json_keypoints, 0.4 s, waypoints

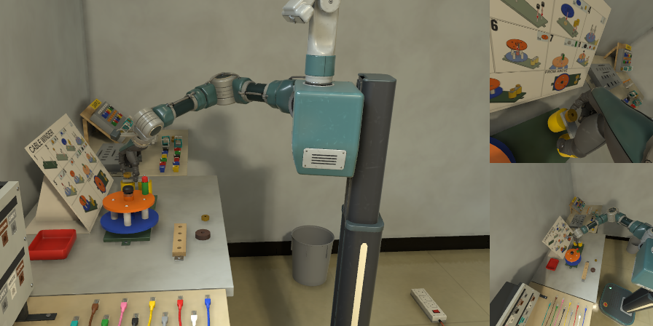R 633 -177 929, 0 0 -100, 75 -66 0, 36, tips 15 12 125, 15 83 126, 6 43 74, -10 40 66, -21 39 60. Base. Camera 134 1171 1456, 8 -94 -32, -99 -10 3
{"arm": {"points": [632.9, -177.0, 1049.0, 611.8, -158.0, 929.0, 654.2, -195.3, 928.9], "thumb": [15.5, 11.6, 124.8], "index": [15.2, 82.7, 125.7], "middle": [5.9, 43.4, 73.9], "ring": [-9.8, 40.1, 66.0], "little": [-21.1, 38.6, 59.9]}, "base": [0.0, 0.0, 0.000]}

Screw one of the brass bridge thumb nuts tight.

{"arm": {"points": [606.3, -168.1, 1050.2, 585.6, -149.5, 930.3, 627.0, -185.9, 930.1], "thumb": [15.5, 11.0, 124.7], "index": [15.1, 79.6, 125.6], "middle": [5.9, 43.4, 74.0], "ring": [-9.8, 40.2, 66.0], "little": [-20.9, 38.6, 59.9]}, "base": [0.0, -0.1, -0.001]}
